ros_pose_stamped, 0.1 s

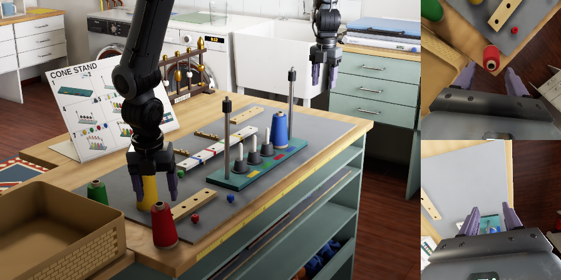R 182 -339 187, 0 0 -100, -100 0 0, 51. L 173 521 141, 1 -16 -99, -87 -49 7, 66. Base. Camera -615 1397 742, 55 -75 -37, -81 -59 -1
right_pose: {position: {x: 0.1823, y: -0.3387, z: 0.1870}, orientation: {x: -0.707, y: 0.707, z: 0.000, w: 0.001}}
right_gripper: {position: 0.0506}
left_pose: {position: {x: 0.1727, y: 0.5208, z: 0.1406}, orientation: {x: 0.863, y: -0.498, z: 0.043, w: 0.068}}
left_gripper: {position: 0.0662}
base: {forward: 0.0000, left: 0.0000, turn_left: 0.000}

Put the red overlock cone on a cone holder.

left_pose: {position: {x: 0.1722, y: 0.5180, z: 0.1256}, orientation: {x: 0.864, y: -0.498, z: 0.042, w: 0.068}}
base: {forward: -0.0001, left: -0.0001, turn_left: 0.000}
